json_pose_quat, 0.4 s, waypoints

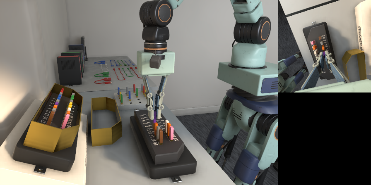R 503 223 131, 0 1 -100, 100 -1 0, 7. Base. Camera 675 810 394, -20 -93 -31, -98 21 -1
{"arm": {"position": [0.503, 0.223, 0.131], "rotation": [0.002, -0.712, -0.702, -0.004], "gripper": 0.007}, "base": [0.000, 0.000, 0.000]}

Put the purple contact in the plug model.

{"arm": {"position": [0.503, 0.223, 0.111], "rotation": [0.002, -0.710, -0.704, 0.001], "gripper": 0.000}}
